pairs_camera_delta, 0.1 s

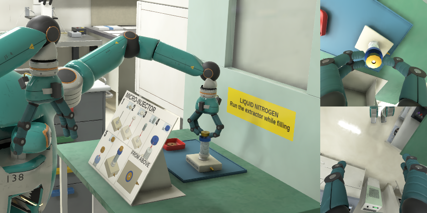R -251 72 1131, -3 97 26, 60 -19 78, 126, tips 0 -75 146, 12 74 147, -12 74 147. L 162 105 1844, -4 97 26, 76 20 -62, 36, tips 0 27 129, 12 -26 131, -12 -26 131. Base. Camera 696, 3 -97 -26

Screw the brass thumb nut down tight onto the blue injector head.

L: position x=+0 y=+0 z=+0 rotation rx=+1.3 ry=-26.9 rz=-7.7 thumb thumb_x=+0 thumb_y=+0 thumb_z=+0 index index_x=+0 index_y=+0 index_z=+0 middle middle_x=+0 middle_y=+0 middle_z=+0 | base forward=+0 left=+0 turn_left=+0.0
